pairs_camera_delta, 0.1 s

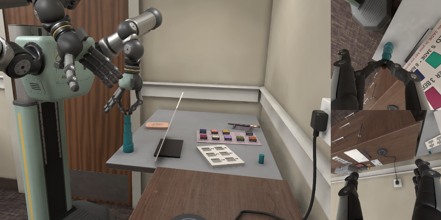R -183 -74 712, 55 83 -10, 47 -21 86, 126, tips 0 -75 145, 23 74 147, 0 74 147, -23 74 147. L -146 1 1071, -12 97 22, 97 6 25, 5, tips 0 10 143, 23 -87 141, 0 -13 146, -23 -85 143. Base. Camera 440, 1 -97 -25

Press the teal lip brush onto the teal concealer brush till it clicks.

R: position x=+1 y=+0 z=-1 rotation rx=+0.1 ry=+0.0 rz=+0.0 | L: position x=-1 y=+5 z=+2 rotation rx=+0.8 ry=+0.3 rz=-0.9 grip=-5 thumb thumb_x=+0 thumb_y=-8 thumb_z=-3 index index_x=+0 index_y=-2 index_z=-1 middle middle_x=+0 middle_y=+17 middle_z=-6 ring ring_x=+0 ring_y=-5 ring_z=-2 | base forward=+0 left=+0 turn_left=+0.0
